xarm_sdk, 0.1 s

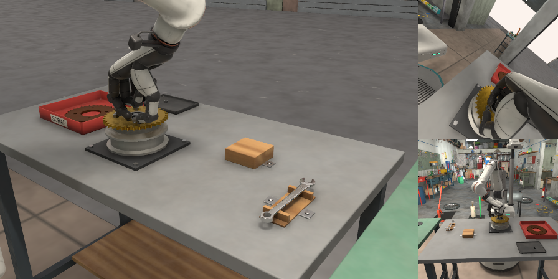R 536 -23 83, 0 0 -100, -11 99 0, 7, tips 25 46 155, 25 87 157, 9 62 105, -14 57 94, -31 55 84. Base. Camera 18 -751 409, 66 64 -39, 69 -73 -1
arm.set_servo_cartesian([535.7, -23.0, 82.7, 179.9, -0.2, -173.8])
arm.set_gripper_position(42)
arm.move_thumb(24.8, 46.2, 155.1)
arm.move_index(24.9, 87.0, 157.1)
arm.move_middle(9.1, 61.6, 104.9)
arm.move_ring(-13.8, 57.2, 93.9)
arm.move_little(-30.5, 55.3, 84.4)
base.move(0.0, 0.0, 0.0)

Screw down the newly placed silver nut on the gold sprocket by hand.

arm.set_servo_cartesian([535.5, -22.6, 81.4, 179.9, -0.2, -173.8])
arm.set_gripper_position(2)
arm.move_thumb(24.7, 50.4, 155.1)
arm.move_index(25.9, 81.0, 157.1)
arm.move_middle(9.0, 62.2, 104.5)
arm.move_ring(-13.8, 56.6, 93.5)
arm.move_little(-30.2, 55.3, 84.4)
base.move(0.2, -0.2, 0.0)
